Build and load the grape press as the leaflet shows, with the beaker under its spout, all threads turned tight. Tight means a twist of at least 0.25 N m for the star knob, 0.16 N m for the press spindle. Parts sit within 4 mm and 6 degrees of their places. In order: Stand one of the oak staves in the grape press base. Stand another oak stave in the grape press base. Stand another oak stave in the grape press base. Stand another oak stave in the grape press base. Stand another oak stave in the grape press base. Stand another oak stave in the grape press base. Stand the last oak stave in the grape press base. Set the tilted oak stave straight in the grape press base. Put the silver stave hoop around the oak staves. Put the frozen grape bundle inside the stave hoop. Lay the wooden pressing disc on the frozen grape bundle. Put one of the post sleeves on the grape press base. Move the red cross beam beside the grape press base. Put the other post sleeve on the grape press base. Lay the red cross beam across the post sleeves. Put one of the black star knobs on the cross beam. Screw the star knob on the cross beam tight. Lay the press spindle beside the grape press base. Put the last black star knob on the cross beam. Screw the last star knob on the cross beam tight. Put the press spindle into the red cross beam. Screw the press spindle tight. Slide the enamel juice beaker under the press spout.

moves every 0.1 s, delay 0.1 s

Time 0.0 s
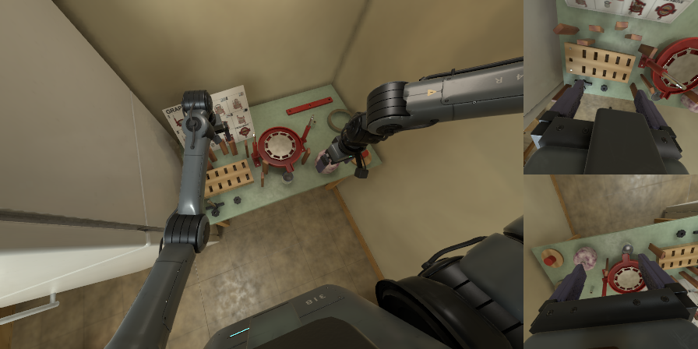C570 R560642313501600500406501465094e611523289 L451655342500600500594500534094e451618253 E480570

hold
B495500500
B483500500
B468500500
B455500501
B447500501
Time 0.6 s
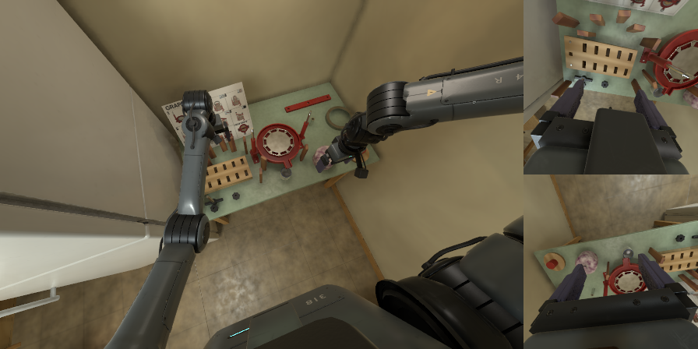C570 R560642313500600500406501465094e610523291 L451655343500600500594500534094e450618256 E480570

B447500500
B453500500
B463500501
B478500501
hold
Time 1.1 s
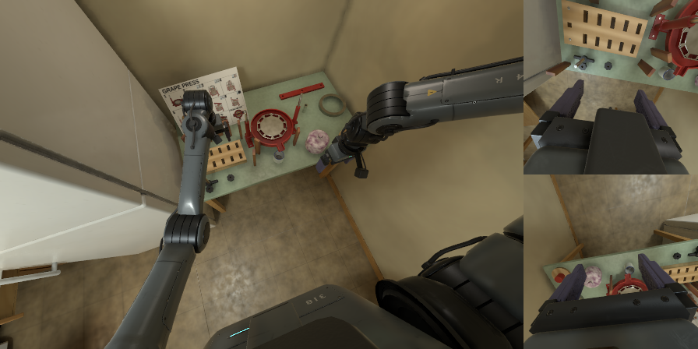C570 R560642312501600500406501465094e610523290 L451656342500600500594500534094e451618255 E480570

hold
hold
hold
hold
hold
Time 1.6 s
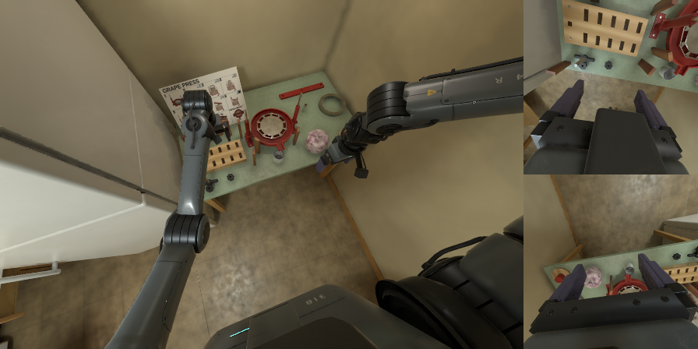C570 R560642313500600500406501465094e611523289 L451655342500600500594500534094e451618254 E480570

L499505487
L498511473
L497516463
L496515462e503531467
L496515462e506528466
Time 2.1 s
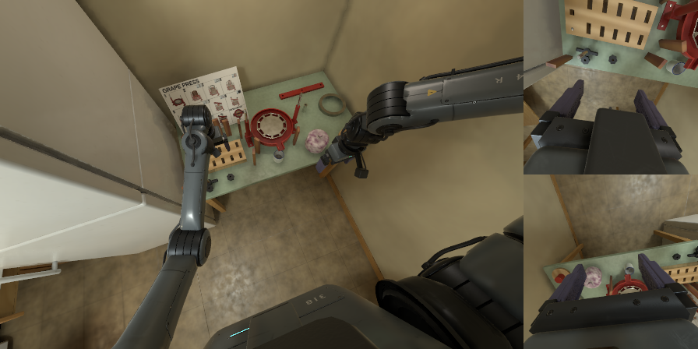C570 R560642313500600500406500465094e611523289 L450660331500600500594500534094e450627245 E480570

L496516462e506524466
L496516462e505522465
L496516461e505520465
L496515461e507518465
L496515462e507515465
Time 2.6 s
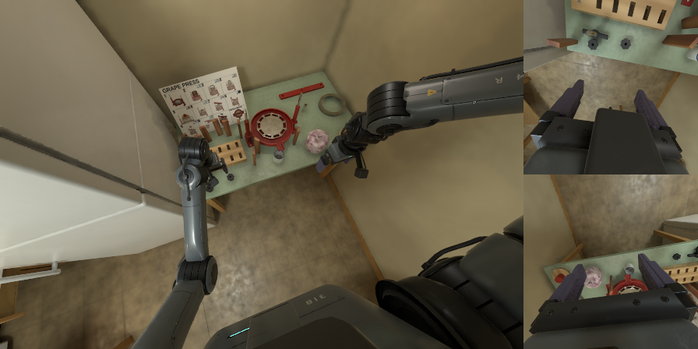C570 R560642313500600500406500465094e611523289 L448668309500600500594500534094e454641225 E480570

L497515463e508513464
L496516462
L496516462
L496515462
L497515462
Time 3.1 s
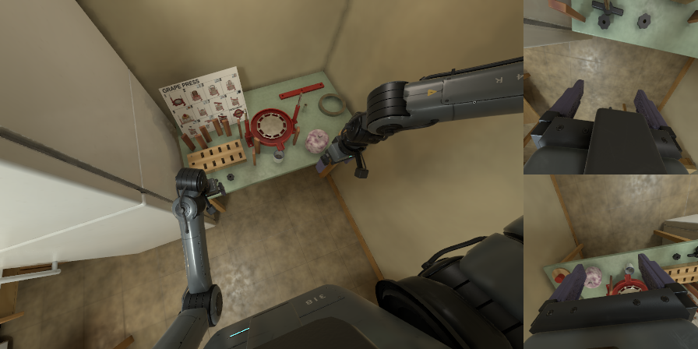C570 R560642313500600500406500465094e611523289 L446678286500600500594500534094e458649201 E480570

L497515462
L496514465
L497512471
L498508481
L499504488
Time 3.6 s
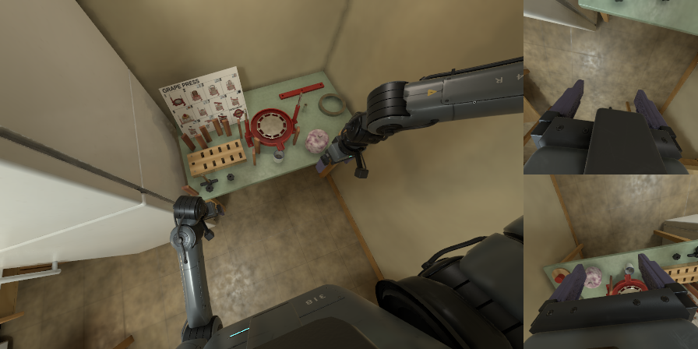C570 R560642313500600500406500465094e611523289 L445684270500600500594500534094e460650185 E480570

L499503493
L500502495
L500501498
hold
hold
hold
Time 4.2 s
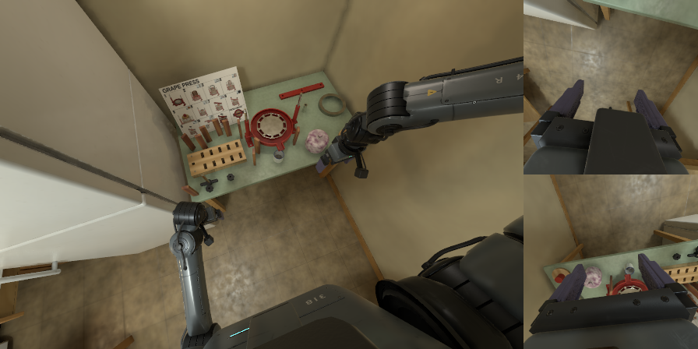C570 R560642313500600500406501465094e611523289 L445685267500600500594500534094e460649180 E480570

hold
B500500504
B500500511
B500500519
B499500526
B498501533
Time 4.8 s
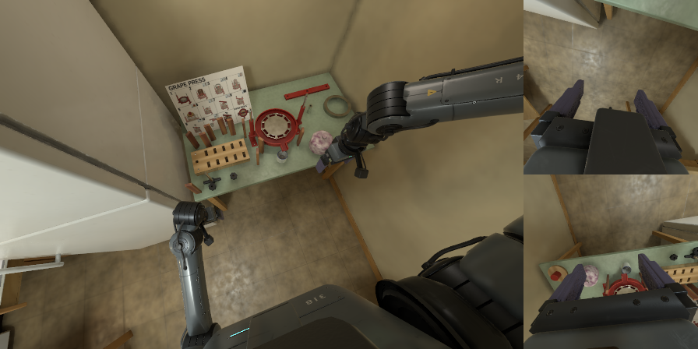C570 R560642313500600500406501465094e612523288 L445685267500600500594500534094e460649181 E480570

B498501541
B498500548
B498500554
B497501559
B497501564
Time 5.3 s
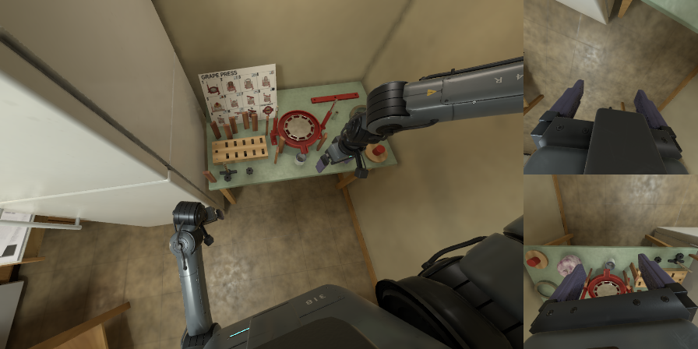C570 R560642313501600500406501465094e613523287 L445685267500600500594500534094e460649182 E480570

B497501569
B497500573
B497500576
B496501579
B496501581
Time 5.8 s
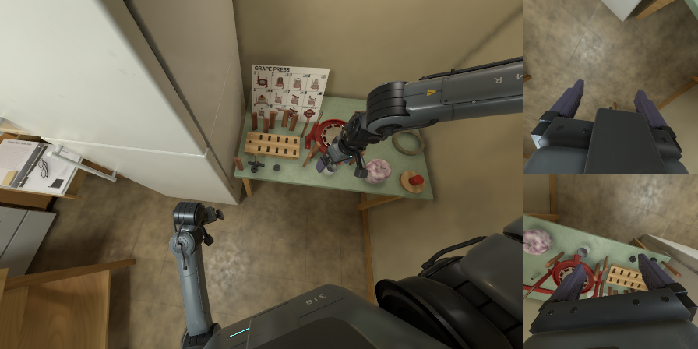C570 R560642313501600500406501465094e613523286 L445685267500600500594500534094e460649182 E480570

B496501582
B496501582
B496500582
B497500581
B497501579
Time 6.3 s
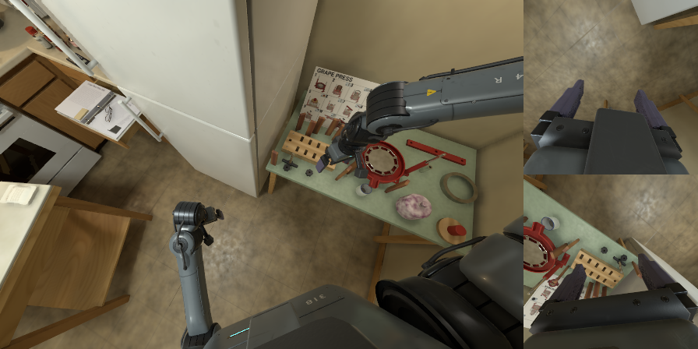C570 R560642313501600500406501465094e613523286 L445685267500600500594500534094e460649182 E480570

B497501577
B496501574
B497500571
B497500566
B497501560
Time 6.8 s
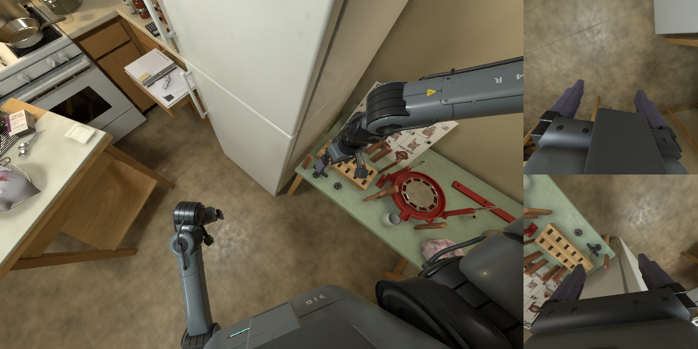C570 R560642313501600500406501465094e611523289 L445685267500600500594500534094e460649180 E480570

B497501555
B498500549
B498500542
B499500535
B499501529
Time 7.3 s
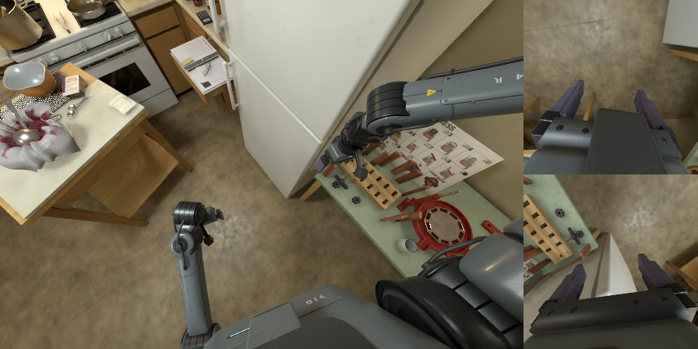C570 R560642313501600500406501465094e612523287 L445685267500600500594500534094e460649181 E480570

B499501521
B499500513
hold
hold
hold
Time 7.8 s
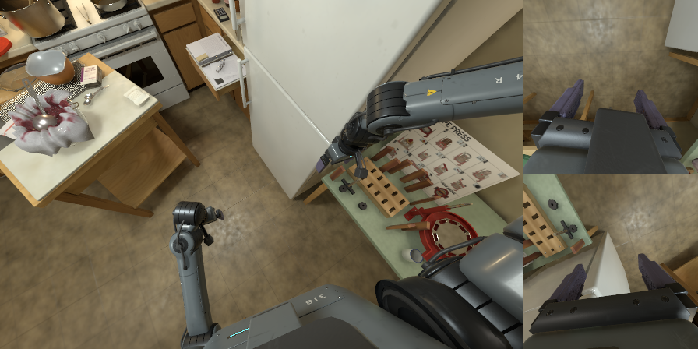C570 R560642313501600500406501465094e611523289 L445685267500600500594500534094e460649180 E480570

hold
hold
R500502500 L500502500
R500506500e500506500 L500506500e500506500
R500511500e500511499 L500511500e500512500
R500514500e500515499 L500514500e501516500
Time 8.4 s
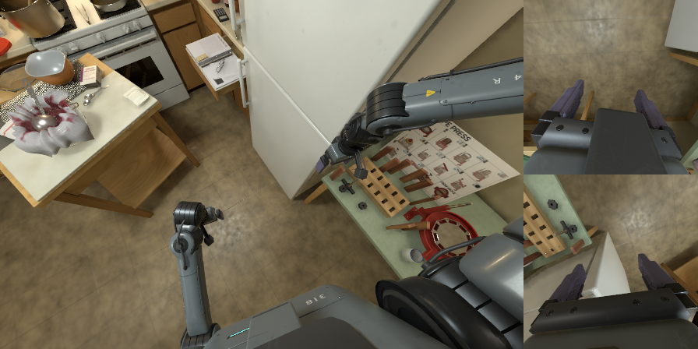C570 R560643313500600500406501465094e611523289 L445686267500600500594500534094e460650180 E480570

R500518500e500518500 L500518500e500518500
R500522500e500521501 L500522500e499520499
R500526500e499524503 L500526499e499521499
R500525500e499523502 L500525500e500521499
R500521500e500521500 L500521500e500521500
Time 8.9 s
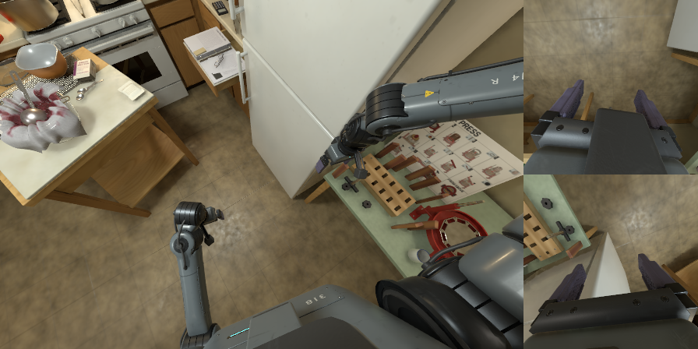C570 R560643313500600500406501465094e610524289 L445687267500600500594500534094e460649180 E480570

R500519500e500520499 L500519500e500520500
R500520500e500520500 L500520500e500520500
R500521500e500521501 L500521500e500520500
R500520500e500520500 L500520500e500520500
R500520500e500520500 L500520500e500520500
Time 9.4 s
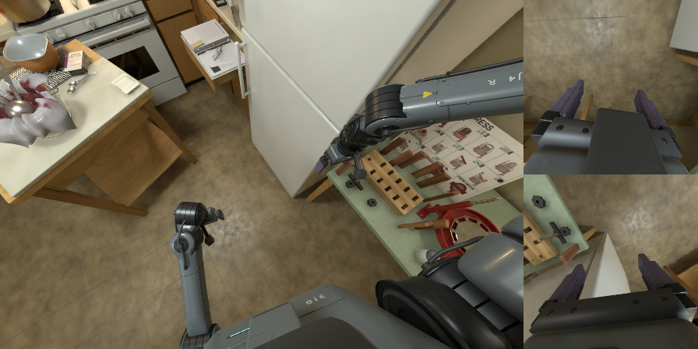C570 R560644313501600500406501465094e610525290 L445687267500600500594500534094e460651180 E480570

R500520500e500520500 L500520500e500520500
R500519500e500520499 L500519500e500520500
R500520500e500520500 L500520500e500520500
R500520500e500520500 L500520500e500520500
R500519500e500520499 L500519500e500520500
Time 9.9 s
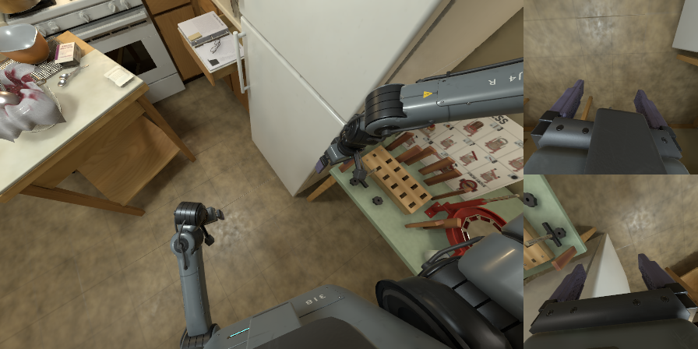C570 R560644313500600500406501465094e610525290 L445687267500600500594500534094e460651180 E480570

R500520500e500520500 L500520500e500520500
R500519500e500520500 L500519500e500520500
R500520500e500520500 L500520500e500520500
R500520500e500520500 L500520500e500520500
R500520500e500520500 L500520500e500520500
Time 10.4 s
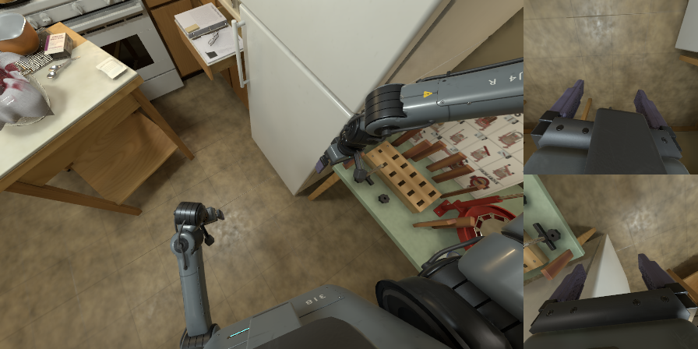C570 R560644313500600500406501465094e610524290 L445687267500600500594500534094e460649180 E480570

R500520500e500520500 L500520500e500520500
R500520500e500520500 L500520500e500520500
R500519500e500520500 L500519500e500520500
R500519500e500519499 L500519500e500520500
R500520500e500520500 L500520500e500520500
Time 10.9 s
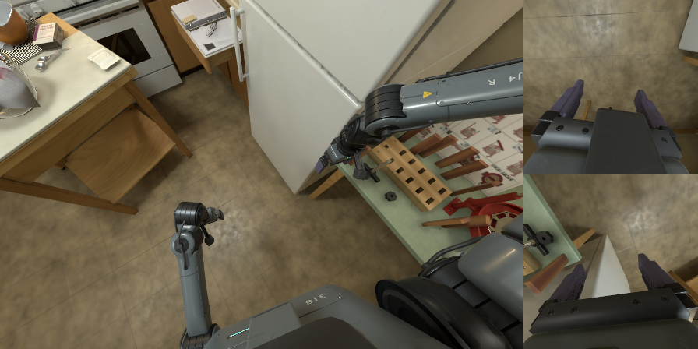C570 R560644313501600500406501465094e610524290 L445687267500600500594500534094e460649180 E480570

R500518500e500519499 L500518500e501520501
R500515500e501517497 L500515500e502520502
R500510500e501513497 L500510500e501516501
R500506500e501507499 L500505500e500508501
R500502500
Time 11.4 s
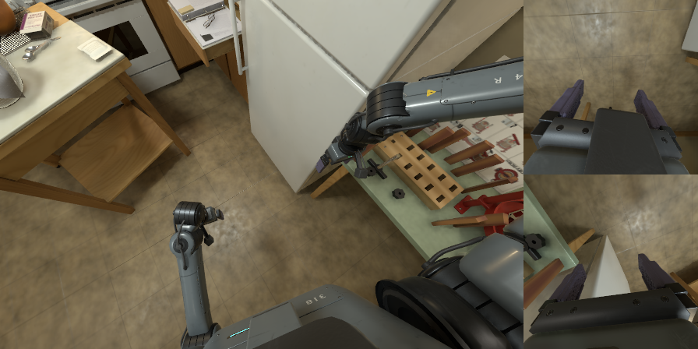C570 R560642313501600500406501465094e611523289 L445685267500600500594500534094e460649180 E480570

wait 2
L500501500
hold
E494497
E475488
E445473
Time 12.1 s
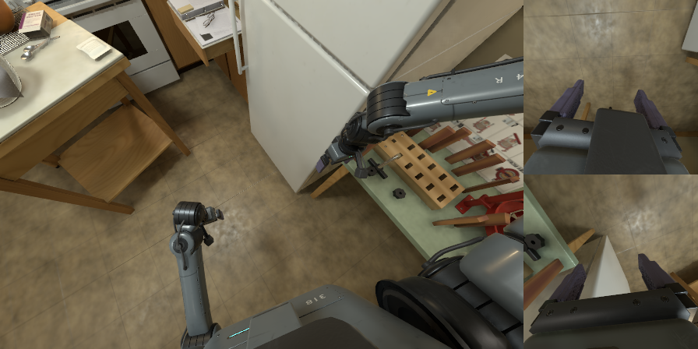C570 R560642313500600500406501465094e611523289 L445685267500600500594500535094e461650180 E480570

E412456
E384442
E364432
E356429
E360431
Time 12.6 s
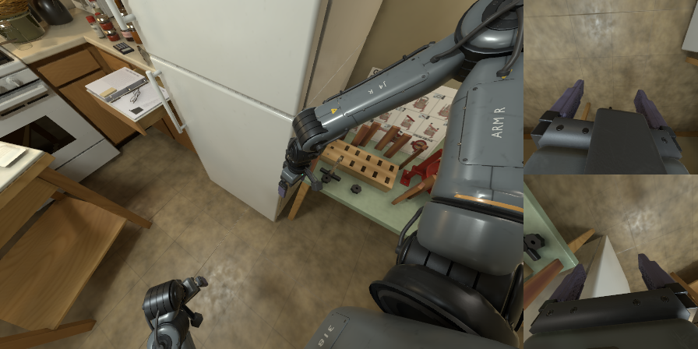C556 R519646328500600501432501426094e575527330 L437689235500600500568500573094e490653165 E453556

E376439
E403452
E438469
hold
hold
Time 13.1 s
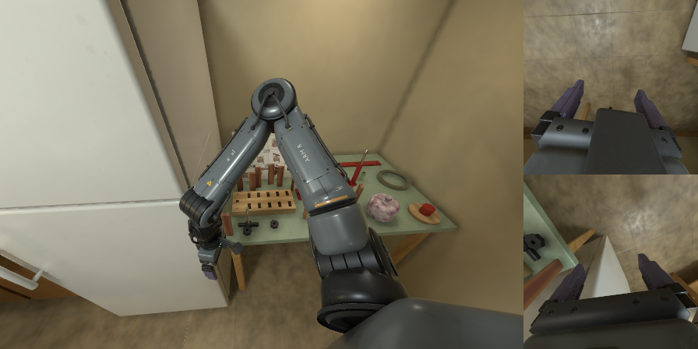C538 R459652318500600501488501401094e503533352 L447695194500600500512500599094e531660168 E417538

hold
hold
hold
hold
R504494513500499506460
R508489525500498512460
